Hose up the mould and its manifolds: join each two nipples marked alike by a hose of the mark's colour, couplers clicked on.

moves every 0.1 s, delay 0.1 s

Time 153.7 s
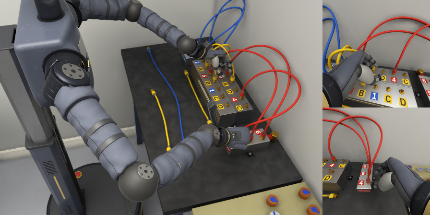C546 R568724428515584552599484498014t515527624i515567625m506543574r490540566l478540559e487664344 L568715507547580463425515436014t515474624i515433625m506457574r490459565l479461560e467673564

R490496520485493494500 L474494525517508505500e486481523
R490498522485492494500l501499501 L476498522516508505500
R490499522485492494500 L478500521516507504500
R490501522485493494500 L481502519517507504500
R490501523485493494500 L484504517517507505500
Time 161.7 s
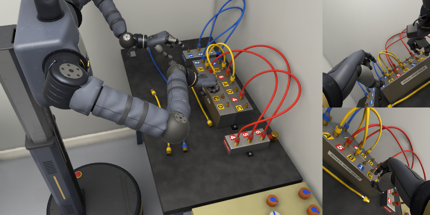C546 R551728489533594502587468537011t515528624i515565625m506544574r490540566l478539560e509679398 L515708535577564499436577500043t515493625i515413625m506456574r490460566l479461560e419662594

R504494512516507505500
R504495512516507505500
R504496512516508504500
R504497512515508504500
R503499511515508505500
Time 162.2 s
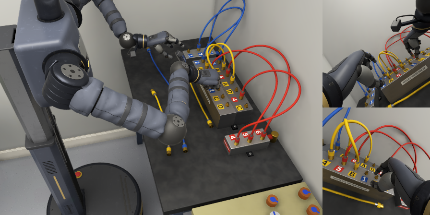C546 R553725497527593526594469514011t515528624i515565625m506544574r490540566l478539560e507684400 L515708535577563499437577500043t515493625i515413625m506456574r490460566l479461560e419662594

R503499511516508505500e494510504
R503499511516507504500e494509505
R503499511516507504500
R503501511516508505500
R503501511515508505500
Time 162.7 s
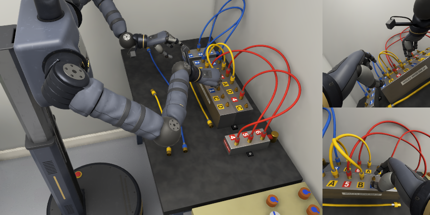C546 R555724504524584550597477492011t515528624i515565625m506544574r490540566l478539560e503690403 L515708535577563499437577500043t515493625i515413625m506456574r490460566l479461560e419662594

R503501511514507504500
R503502509513507503500
R502502508510505503500
R502502505507503502500e497503505
R501501503504502501500e499501502
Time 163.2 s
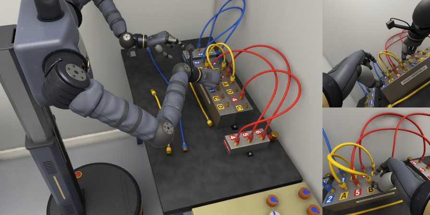C546 R557725510525571566596490475011t515528624i515565625m506544574r490540566l478539560e498697407 L515708535577564499436577500043t515493625i515413625m506456574r490460566l479461560e419662594

hold
hold
hold
R502503506499500499500
R504506513
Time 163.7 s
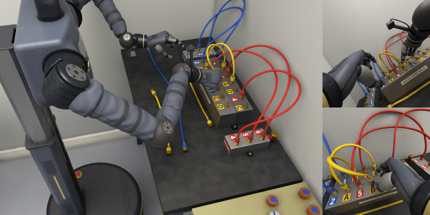C546 R557725511525569568596491473011t515528624i515565625m506544574r490540566l478539560e498697408 L515708535577563499437577500043t515493625i515413625m506456574r490460566l479461560e419662594

R504505514
R503504511
R502503506
R501501502
hold
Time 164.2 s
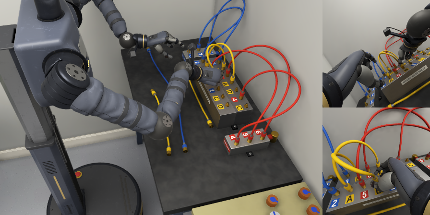C546 R559728517526569567596491473011t515528624i515565625m506544574r490540566l478539560e497697415 L515708535577563499437577500043t515493625i515413625m506456574r490460566l479461560e419662594

hold
Rt500505500i500496500
Ri500495500
Rt500505500i501495500
Rt500504500i501495500
Rt500504500i501495500
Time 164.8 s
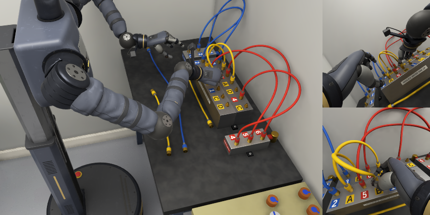C546 R559727517526569567596491473004t515533624i516561626m506544574r490540566l478539560e497697415 L515708535577563499437577500043t515493625i515413625m506456574r490460566l479461560e419662594

Rt500504500i500495500
Rt500502499i500498499
Rt500506498i501494498m500500499r500500499l501501499
Rt501510496i502490496m500500497r500500497l501500497
Rl501500497
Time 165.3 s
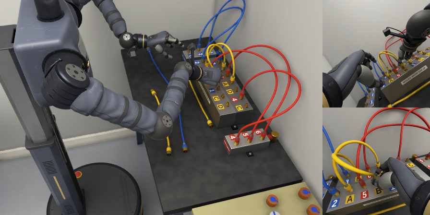C546 R559727517526569567596491473001t515535624i516558626m506544574r490540566l479539560e497697415 L515708535577563499437577500043t515493625i515413625m506456574r490460566l479461560e419662594

Rt500510497i501489496m500500497r500500497l501500497
Rm500500497r500500497l501500497
Rt501511497m500500497
Ri502489496m500500497r500500497l500500498
Rm500500497r500501497l500500498
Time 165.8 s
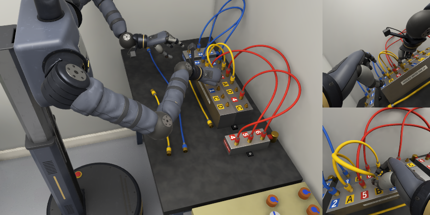C546 R559727517526569567596491473000t515536624i516557625m506544569r490540561l479539555e497697415 L515708535577563499437577500043t515493625i515413625m506456574r490460566l479461560e419662594

Rm500500497l500501498
Rm500500497r500501498l500501498
hold
R499501499m500500497r500501498l500501499
hold
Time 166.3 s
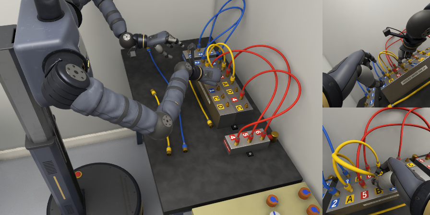C546 R559727517526569568596491473000t515536624i516557625m506544565r490541557l479540552e497697415 L515708535577563499437577500043t515493625i515413625m506456574r490460566l479461560e419662594

hold
Rm500501499r500502499l500501499
hold
R500503499501500502500t501513496i502486495
R500508498505500506500
R500513497506500507500
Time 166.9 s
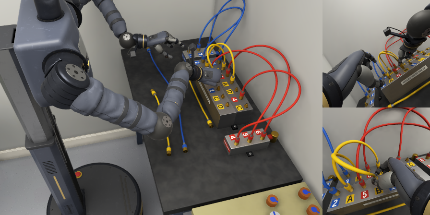C546 R559728517524568569596493473000t516536624i516557625m507545562r490543556l478542551e497697415 L515708535577563499437577500043t515493625i515413625m506456574r490460566l479461560e419662594

R500517497
R499520498e499502499
R499523499e498502500
R498524498e496505501
hold
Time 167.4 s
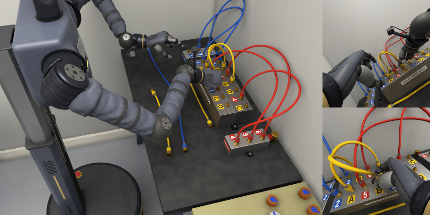C546 R559728517522564573596497473000t517537624i517557625m507545562r490543556l478542551e497697413 L515708535577563499437577500043t515493625i515413625m506456574r490460566l479461560e419662594

R498523498 L502501501499500501500
R498523498497500504500
hold
hold
R499515499 L503501501
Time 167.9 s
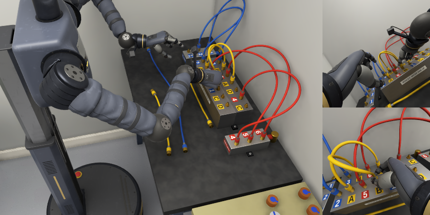C546 R559728517522564573596497473000t518538624i517558626m507545562r490543556l478542551e497697413 L514708535577564499436577500043t515493625i515413625m506456574r490460566l479461560e419662594

R501508499
R501503499
R500499499
R500497499
R500495498
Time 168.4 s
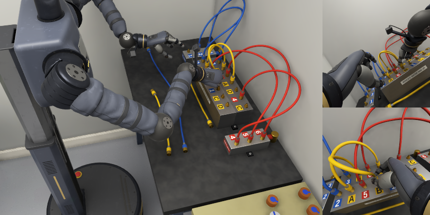C546 R559728517520567572596499473000t516537624i516558626m507545562r490543556l478542551e498697413 L515709535577564499436577500043t515493625i515413625m506456574r490460566l479461560e419662594

hold
R500496499t501513495i502484494
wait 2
R499498499
R499499500i503485495m500500501r499500500
Rt502509497i502490496m500500502r499499502l500499501
Rt501500499i500500499m500499507r500498506l501498505
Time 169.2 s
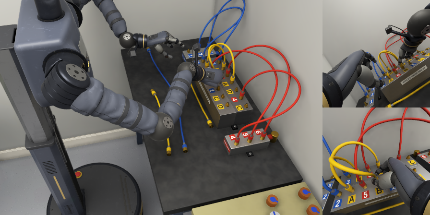C546 R560728517520567571596500473000t514537624i516557625m507545562r490543556l478542551e498697413 L515708535577564499436577500043t515493625i515413625m506456574r490460566l479461560e419662594

Rt501494500i499506499m500499510r500499506l500499506
Rt501493501i499507500r500499508l501498507
Rt500493501i499507501m500500505r500499505l501499504
R500500498t499495500i499505500l501499503 L500500500501500500500t500497500i500504500
R499497495t500497500i500503500 L502501501503499502500t500489500i500512500
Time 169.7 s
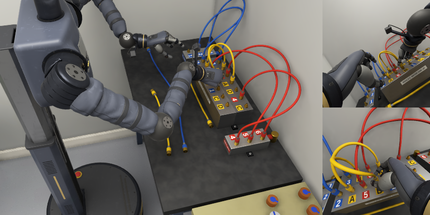C546 R559727517520567572596500473009t515530625i515564625m507544573r490541565l479539559e498696413 L515708535577564499436577500043t515493625i515413625m506456574r490460566l479461560e419662594

R497493490499500500500 L504503503506498505500i500512500
R496488486497499499500 L505505504509498508500t500490500i500512500
R495485483496498498500e507492481 L505506505512498510500t500491500
R494484482493496497500 L506507506513497511500t500491500i500505500
R494484482489494496500 L507509507514496512500t500501500
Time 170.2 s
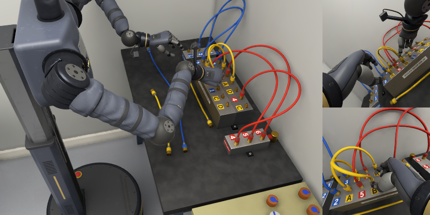C546 R558722511520569569597497474014t515527624i515567625m507544574r490540566l479539560e499695407 L517711537569571510428569508023t515480625i515429626m506456574r490460566l479461560e422661594

R495486483486493496500 L507511507513496511500t501496499i501509499m500500499r500500499l500500499
R496490485485492495500 L506511507512497510500t501498500i500502500m500500501r500500501l499500500e518496496
R495494488484492495500 L505511506510498508500t501492499i501505499m500500499r500500499l500500499
R495496489484492495500 L505510505509498507500t500498500i499498500m500500501r500500501l500500501
R496498489484492495500 L504511505508497507500
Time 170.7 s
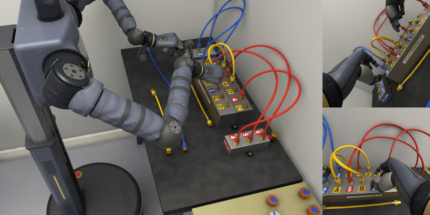C546 R555716501519583552598483490014t515527624i515567625m507544574r490540566l479539560e505687399 L520717542553579531415550517013t515474624i516434625m506456574r490460566l479461559e430659592

R496500490485492495500e508485495 L504511504507498506500
R495502491485492495500 L504512503507498506500
R495503490484492494500 L504512504507498506500
R495504490484491494500 L504513503507498505500
R495505489485492495500 L503514504506498505500
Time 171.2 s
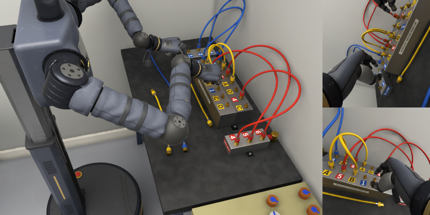C546 R552717495523593529596473512014t515527624i515567625m507544574r490540566l479539560e508680397 L522723545542579545409537519013t515473624i515433625m506456574r490460566l479461560e438660590

R495506489485492495500 L503515503506499506500e514501493
R495507489484492495500 L503515503506499505500
R495509489484492495500 L504514503506498505500
R494511490485492495500e504492500 L503515502505498505500
R494514490484492494500 L503514502505499504500
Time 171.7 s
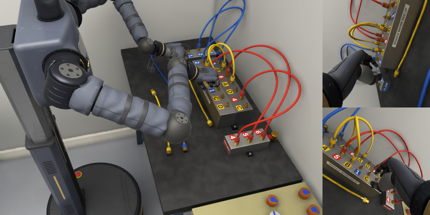C546 R550721488530595504589470535014t515527624i515567625m507544574r490540566l479539560e510676396 L523731547532577555405525520013t515473624i515433625m506456574r490460566l479461560e445662586

R495515489484492494500 L503514503505499504500
R494516490485492495500 L503513502505499504500
R495518490485492495500 L503513502504499503500
R495521491484492495500 L503513501504499503500
R496523491484492495500 L503513502504499503500e510503492
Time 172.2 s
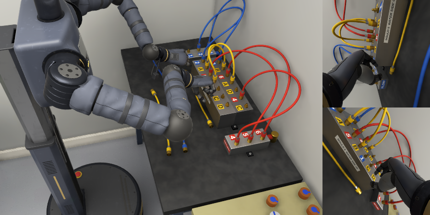C546 R547729481542589482578475557014t515527624i515567625m507544574r490540566l479539560e511675396 L525739549525574563403516520013t515473624i515433625m506456574r490460566l479461560e450666582

R496524491485492494500 L504513502503499503500
R497525492485492494500e500502509 L504513502503499503500
R499526493485493495500 L504513501503499502500
R501525495487493496500 L505512501503500502500
R502524498490495497500 L504510501502500502500
